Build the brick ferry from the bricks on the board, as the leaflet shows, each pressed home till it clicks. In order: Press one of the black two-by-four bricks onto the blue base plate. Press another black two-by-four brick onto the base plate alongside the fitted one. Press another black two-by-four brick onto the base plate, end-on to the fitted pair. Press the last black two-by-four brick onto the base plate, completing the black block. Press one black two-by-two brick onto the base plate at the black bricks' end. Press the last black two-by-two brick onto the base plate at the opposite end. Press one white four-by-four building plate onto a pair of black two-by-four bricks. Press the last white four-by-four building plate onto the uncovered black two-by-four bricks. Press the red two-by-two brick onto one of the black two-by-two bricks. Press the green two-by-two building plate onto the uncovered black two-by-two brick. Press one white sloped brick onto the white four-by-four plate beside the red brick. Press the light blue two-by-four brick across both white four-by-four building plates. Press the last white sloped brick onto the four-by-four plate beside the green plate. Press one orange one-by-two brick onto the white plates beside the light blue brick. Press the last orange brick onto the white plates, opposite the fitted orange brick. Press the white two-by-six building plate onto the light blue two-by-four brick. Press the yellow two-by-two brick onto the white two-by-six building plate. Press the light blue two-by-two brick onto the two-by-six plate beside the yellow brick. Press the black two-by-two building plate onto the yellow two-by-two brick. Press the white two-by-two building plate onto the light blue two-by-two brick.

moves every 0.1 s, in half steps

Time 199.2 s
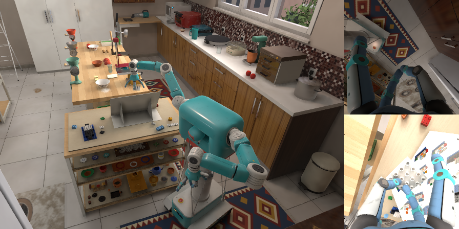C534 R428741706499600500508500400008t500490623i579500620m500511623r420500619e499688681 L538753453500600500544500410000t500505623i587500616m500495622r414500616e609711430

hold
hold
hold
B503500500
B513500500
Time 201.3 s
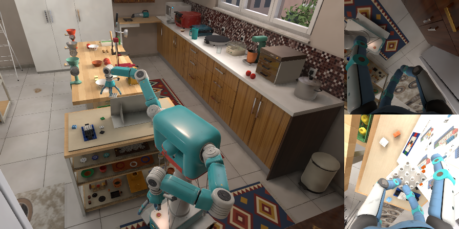C534 R383741671499600500507500400008t500490623i579500620m500511623r420500619e451689645 L492752418500600500543500410000t500505623i587500616m500495622r414500616e559711394

R498502497
hold
hold
Lt500498498
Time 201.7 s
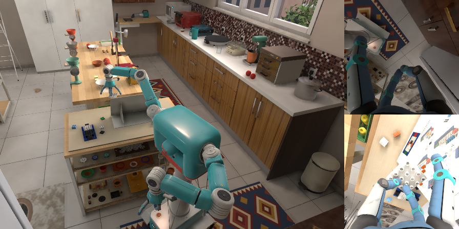C534 R383741671499600500508500400008t500490623i579500620m500511623r420500619e451689646 L492752418500600500543500410000t500505623i587500616m500495622r414500616e559711394

hold
R498500497 B500500500
R492502493500498500500 Lm500502499
R481502483500496500500
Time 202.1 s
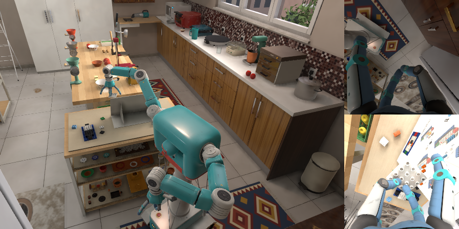C534 R382741671499600500508500400008t500490623i579500620m500511623r420500619e450690645 L492752418500600500543500410000t500506622i587500616m500495622r414500616e559711394

R467502471500492500500
R454500460500490500500
R445502449500490500500
R442502444500492500500
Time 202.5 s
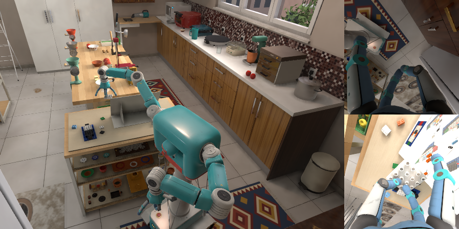C534 R373741663499600500515500401008t500490623i579500620m500511623r420500619e443693643 L492752418500600500543500410000t500506622i587500616m500495622r414500616e559711394

R442502439500492500500
R445502437500490500500
R450502434500490500500
R455504431500490500500
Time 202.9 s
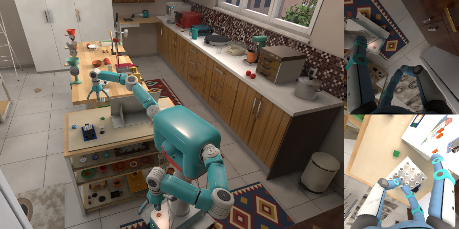C534 R361741650499600500522500402008t500490623i579500620m500511623r420500619e432700638 L492752418500600500543500410000t500506622i587500616m500495622r414500616e559711394

R459512429500490500500
R462526427501490502500 Lm500503499
R466550425501490502500
R470570425500490500500 Lt500497499
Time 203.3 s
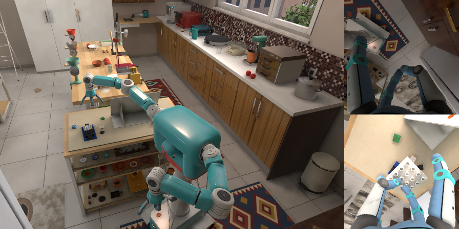C534 R352746635498600500529501404008t500490623i579500620m500511623r420500619e425705634 L492752418500600500543500410000t500506622i587500616m500495622r414500616e559711394

R474580423498490501500
R476580419498490501500
R481576416500490500500
R487578417500492500500
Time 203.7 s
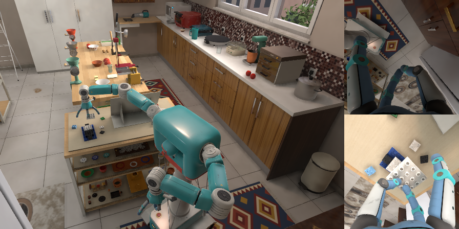C534 R347763618498600499536500407008t500490623i579500620m500511623r420500619e419712630 L492752418500600500543500410000t500506622i587500616m500495622r414500616e559711394

R491578424500492500500
R494574434500490500500e483524480
R496564454500492500500
R497550471
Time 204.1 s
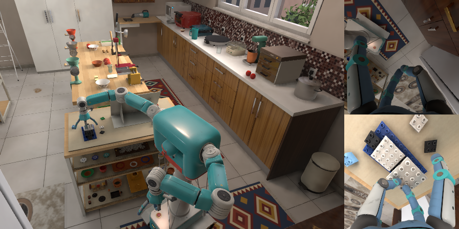C534 R346779604499600499542500409008t500490623i579500620m500511623r420500619e415718625 L492753417500600500543500410000t500506622i587500616m500495622r414500616e559711394

R499534487
R500520496
hold
R499504498500498500500
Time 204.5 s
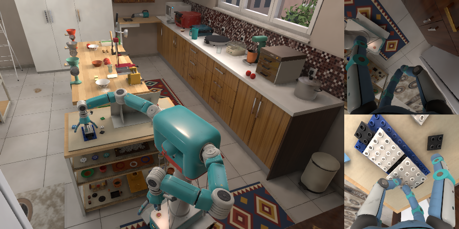C534 R346784603498600499542500409008t500490623i579500620m500511623r420500619e414720625 L492752418500600500543500410000t500506622i587500616m500495622r414500616e559711394

hold
hold
hold
hold
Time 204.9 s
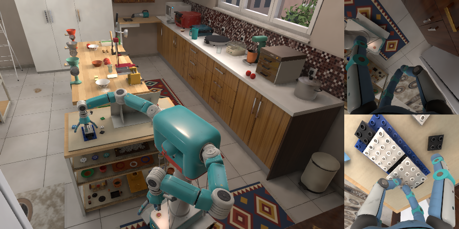C534 R346783603498600499543500410008t500490623i579500620m500511623r420500619e414720625 L492752418500600500543500410000t500506622i587500616m500495622r414500616e559711394

R497502499
hold
hold
R499502498
R497502502503502501500
